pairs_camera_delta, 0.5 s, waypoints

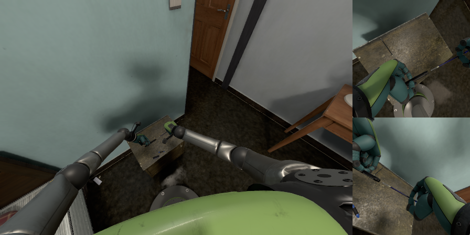R -62 104 889, -8 44 90, -59 -74 31, 0, tips 18 39 106, 19 52 108, 7 45 63, -10 43 56, -22 42 51. L -190 197 867, 72 65 25, 19 17 -97, 0, tips 18 -36 106, 19 -56 107, 6 -45 62, -10 -43 56, -22 -42 51. Camera 949, 0 -59 -81

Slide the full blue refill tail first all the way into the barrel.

R: position x=-12 y=+7 z=-2 rotation rx=+0.1 ry=+0.1 rz=-0.7 thumb thumb_x=+1 thumb_y=+11 thumb_z=-6 index index_x=+3 index_y=-12 index_z=-9 ring ring_x=+0 ring_y=+0 ring_z=+0 little little_x=+0 little_y=+0 little_z=+0 | L: position x=+0 y=+0 z=+0 grip=+1 thumb thumb_x=+0 thumb_y=-5 thumb_z=-3 index index_x=+1 index_y=+6 index_z=-4 middle middle_x=+0 middle_y=+0 middle_z=+0 ring ring_x=+0 ring_y=+0 ring_z=+0 little little_x=+0 little_y=+0 little_z=+0
